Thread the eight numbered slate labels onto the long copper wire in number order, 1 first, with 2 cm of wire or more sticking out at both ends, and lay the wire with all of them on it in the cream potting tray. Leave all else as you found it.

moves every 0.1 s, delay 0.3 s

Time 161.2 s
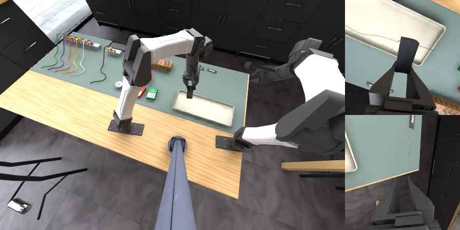C566 R607625359506587549512451586026 L529640352510599497403511521030

hold
hold
hold
hold
hold
hold
hold
hold
hold
hold
hold
hold
hold
R503500500
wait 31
L497505496499500503500
L494518492498499509500
L492525489498500512500
L492526488498501512500
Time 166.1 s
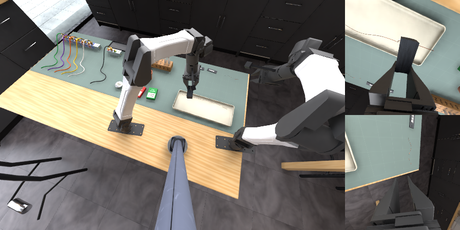C566 R607625359506587549512451586026 L529640352510599497403511522030

R503500500 L496520491499505509500
L501513495499509505500
L505510498500512502500
L508509499500512499500
L507512498500512499500
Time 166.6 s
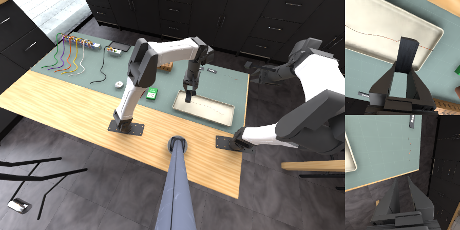C566 R607625359506587549512451586026 L527648350498600497403499524030

L504517497499511500500
L503519497499508501500
L501518496499506501500
L499516496
L498514496499503501500
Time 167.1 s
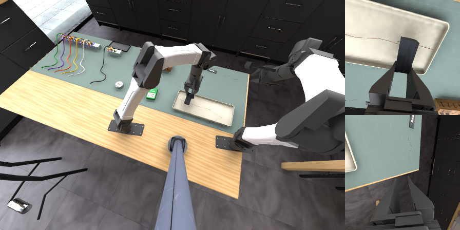C566 R607625359506587549512451586026 L529654350497600497408498540030

L499514497
L499513497
L499511497499502501500
L499510497
hold
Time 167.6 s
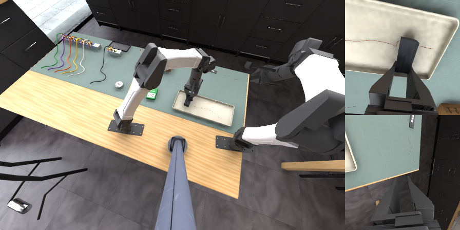C566 R607625359506587549512451586026 L529659350497600497409499542030

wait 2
L498504498499501501526
L498497498499500501500
L499483499500500500500
L498469499
L493460497500500499500
L483458493
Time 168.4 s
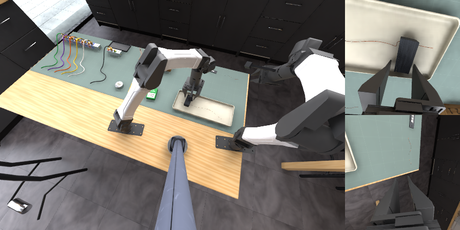C566 R607625359506587549512451586026 L529659350497600497410499543056

L472459488
L462464483502500497500
L453469479
L450474477
L452477478499500501500
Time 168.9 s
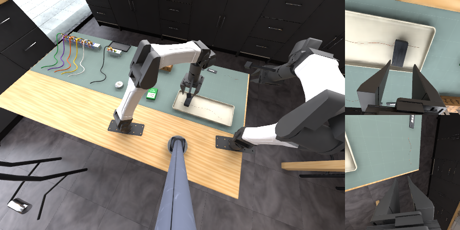C566 R607625359506587549512451586026 L522645347497600497410499543056

L457480479498500502500
L466484483
L475489487
L483492491
L489494494
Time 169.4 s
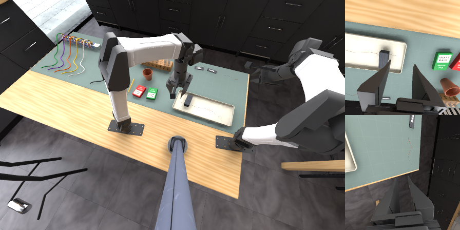C566 R607625359506587549512451586026 L504635337496600496410498543056

hold
hold
hold
hold
hold
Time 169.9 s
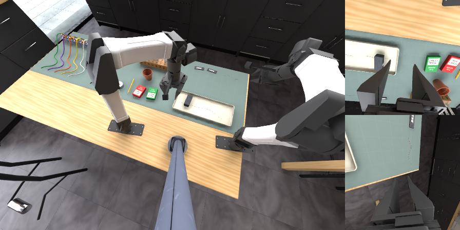C566 R607625359506587549512451586026 L499633335496600496410498543056

hold
hold
hold
hold
hold
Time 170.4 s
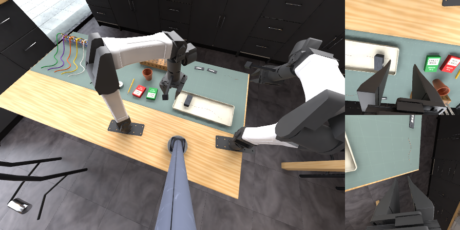C566 R607625359506587549512451586026 L499633335496600496410498543056

hold
hold
hold
hold
hold
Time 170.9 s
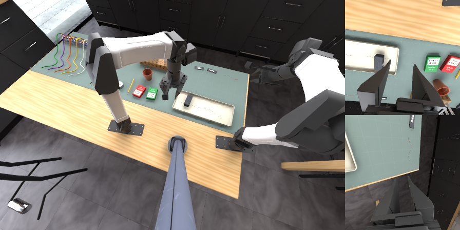C566 R607625359506587549512451586026 L499633335496600496410498543056

done
